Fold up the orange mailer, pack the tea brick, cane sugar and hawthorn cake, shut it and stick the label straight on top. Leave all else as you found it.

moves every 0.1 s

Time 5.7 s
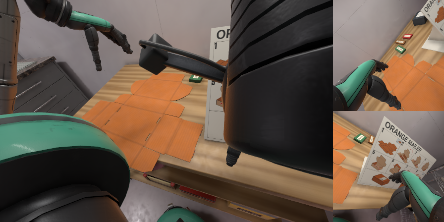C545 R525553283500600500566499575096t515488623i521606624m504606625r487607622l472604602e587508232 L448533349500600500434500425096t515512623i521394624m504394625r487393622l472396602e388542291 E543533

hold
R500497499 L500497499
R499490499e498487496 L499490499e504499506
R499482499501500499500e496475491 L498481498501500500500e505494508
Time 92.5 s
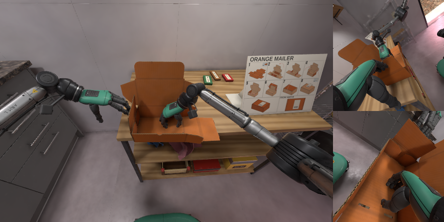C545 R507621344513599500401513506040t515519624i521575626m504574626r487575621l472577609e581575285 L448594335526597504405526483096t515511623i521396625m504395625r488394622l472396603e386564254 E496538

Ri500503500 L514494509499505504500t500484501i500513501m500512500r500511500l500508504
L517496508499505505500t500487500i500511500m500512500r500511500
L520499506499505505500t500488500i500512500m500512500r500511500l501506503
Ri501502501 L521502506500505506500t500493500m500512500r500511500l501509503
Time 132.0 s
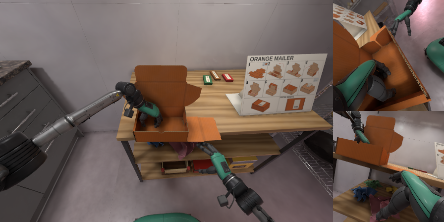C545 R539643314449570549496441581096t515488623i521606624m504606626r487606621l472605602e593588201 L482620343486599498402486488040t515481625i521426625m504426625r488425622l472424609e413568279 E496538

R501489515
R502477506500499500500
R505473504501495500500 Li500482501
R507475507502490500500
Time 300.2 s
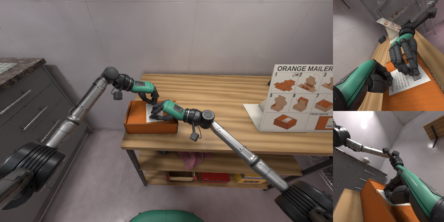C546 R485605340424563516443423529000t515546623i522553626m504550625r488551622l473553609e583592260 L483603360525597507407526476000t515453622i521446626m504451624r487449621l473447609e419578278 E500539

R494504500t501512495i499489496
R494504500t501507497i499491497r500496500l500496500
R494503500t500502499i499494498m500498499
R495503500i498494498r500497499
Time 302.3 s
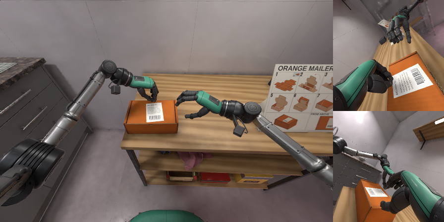C546 R518589336429567520442427536050t515514624i521579625m504579625r488580621l473582609e609578247 L483597359525597506407526476000t515456623i521446626m504451625r487449621l473447609e418576279 E500539

R552496493498502498500e521482476
R548497493498502498500e517483478
R530498496e510489486
Re503496496
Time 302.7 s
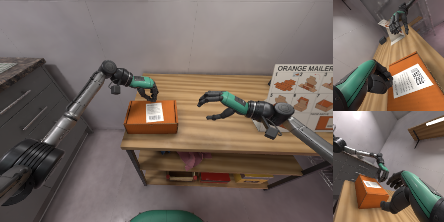C546 R537588333431569521441429540050t515514624i521579625m504579625r488580621l473582609e616572239 L483597359525597507406526476000t515456623i521446625m504451625r487449621l473447609e418576279 E500539

R501500501500500500500
R500500500
hold
hold
hold
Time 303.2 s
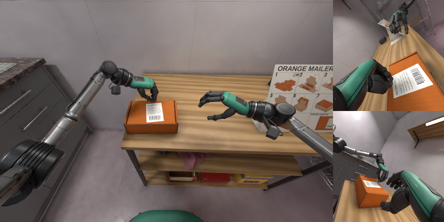C546 R537588333431569521441429540050t515514624i521579625m504579625r488580621l473582609e616572239 L483597359525597506406526476000t515456623i521446625m504451625r487449621l473447609e418577279 E500539

hold
R500500499 L500499499
hold
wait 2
L511500487500498500500
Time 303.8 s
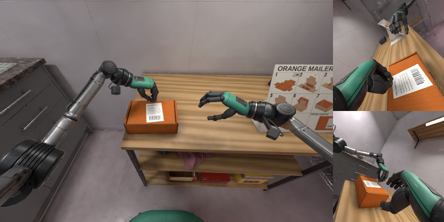C546 R537588333431569521441429540050t515514624i521579625m504579625r488580621l473582609e616572238 L483597359525597507406526476000t515456623i521446625m504451625r487449621l473447609e418577279 E500539

L523500473500496500500
L527501467500495500500
L526502467500495499500
L526506467500496499500
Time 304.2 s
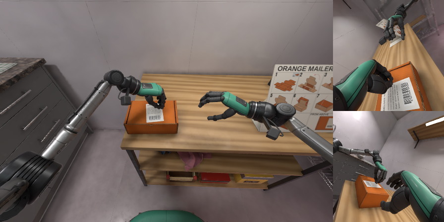C546 R537588333431569521441429540050t515514624i521579625m504579625r488580621l473582609e616572239 L493597347524597508408526469000t515456623i521446625m504451625r487449621l473447609e416583272 E500539

L524509470500496500500
L515510481500497500500
L505509493
L500508499
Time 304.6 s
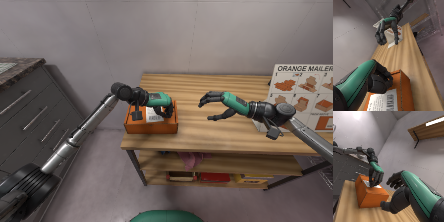C546 R537588333431569521441429540050t515514624i521579625m504579625r488580621l473582609e616572239 L500601339524597510410526465000t515456623i521446625m504451625r487449621l473447609e416587267 E500539

R500500500 L499508500
L497505500
L495501500
L493501500t500494498i500506498m500502499
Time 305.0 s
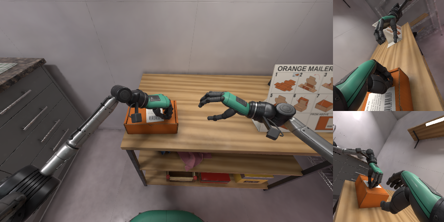C546 R538588333431569521441429540050t515514624i521579625m504579625r488580621l473582609e616572239 L499603339524597510410526465000t515456623i521446626m504451625r487449621l473447609e415587266 E500539

L493501500t501488496i499509497m500503498
L493501500t501486495i499510496m500504498
L494501500
L496501500
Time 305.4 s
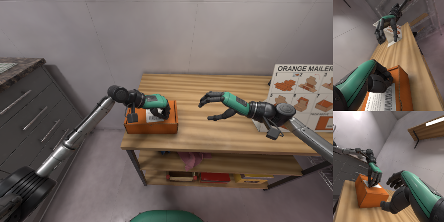C546 R538588333431569521441429540050t515514624i521579625m504579625r488580621l473582609e616572238 L496603338525596509410526465000t515453622i522446626m504451625r487449621l473447609e414587265 E500539

Lm501506498r500504500l500504500
hold
hold
L497501500m500506497
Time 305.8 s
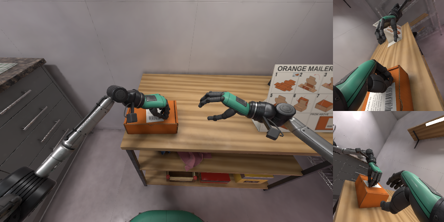C546 R538588333431569521441429540050t515514624i521579625m504579625r488580621l473582609e616572238 L496603339525596510410526466000t515453622i522446626m505451626r487453621l472450609e413587265 E500539

L495501500
L494502500
L494501500t501497498i499505498m500503498
L494501500t500503500i499502499m500501499
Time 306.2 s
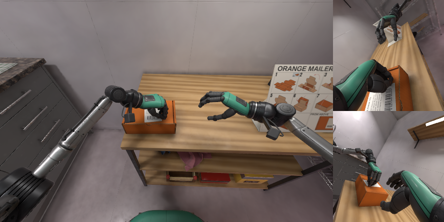C546 R538588333431569521441429540050t515514624i521579625m504579625r488580621l473582609e616572239 L494603339524596510410526466000t515454622i522446626m504452625r487453621l472451609e412587264 E500539

L495501500m500501500
hold
Lt500498499i500504499m500503499
Lt501491497i500507498m500505498
Lt502487495i499509497m501506497
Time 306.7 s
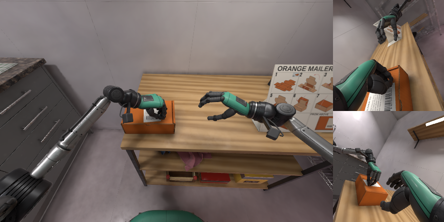C546 R538588333431569521441429540050t515514624i521579625m504579625r488580621l473582609e616572239 L493603338525596510410526466000t515456622i521446625m504451626r487453621l472451609e412587264 E500539

hold
Lt502488496i498510496
L500498500i499510496
L501493500
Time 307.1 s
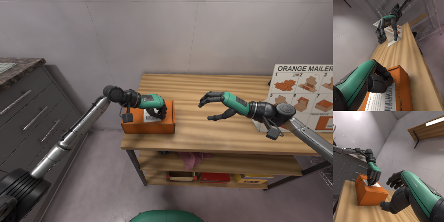C546 R538588333431569521441429540050t515514624i521579625m504579625r488580621l473582609e616572238 L493603338524597509410526465000t515453622i521446626m504451626r487453621l472451609e412586264 E500539

L502488500
L501488500m500503497r500496500l500496500
L495493500500499500500t501497498i499505498m500500498
L485498500500496500500t500503500i500502499m499499499l500497500
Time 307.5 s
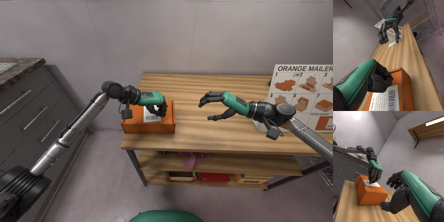C546 R538588333431569521441429540050t515514624i521579625m504579625r488580621l473582609e616572238 L493599338524597510410526465000t515453622i521446626m504451625r487451621l473448609e411585265 E500539

L478501500500494500500
L476502500500493500500
L481503500500495500500
L491507500
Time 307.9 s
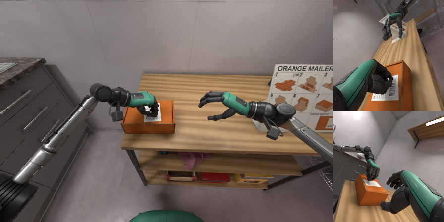C546 R538588333431569521441429540050t515514624i521579625m504579625r488580621l473582609e616572238 L484600339523597512413526457000t515456622i522446625m503450625r487449621l473447609e406585260 E500539

L499510500
L501512500
L500509500m501501500
hold
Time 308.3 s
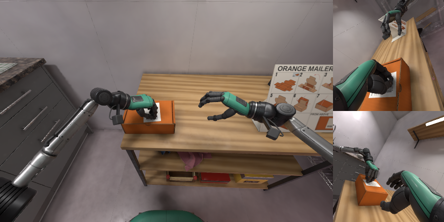C546 R538588333431569521441429540050t515514624i521579625m504579625r488580621l473582609e616572238 L483603339523597512414526457000t515455622i522446626m503450625r487449621l473447609e406586258 E500539

L500499500t500495498i499505498m501502499
L500491500t501489496i499509497m500504499
L500485505t501487495m500504498
L498486513t502488496i499509497
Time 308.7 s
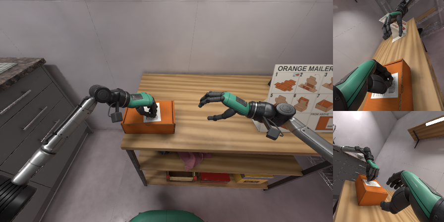C546 R538588333431569521441429540050t515514624i521579625m504579625r488580621l473582609e616572238 L483600339523597512414526457000t515453622i522447626m504451625r487449621l473447609e406585260 E500539

L498494519i498510496
L498501522t502489496i498510496
L498505518
L498508508
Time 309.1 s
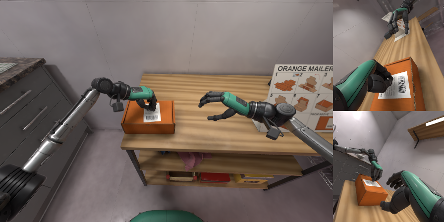C546 R538588333431569521441429540050t515514624i521579625m504579625r488580621l473582609e616572238 L482600348523597511413526457000t514453622i521446626m504451625r487449621l473447609e409583265 E500539

L499510501t502493497i499508497m501503499
L500510499t501502500i500503499m501500500
L500507500t500503500i500502499m500499500
L500504500m499500500
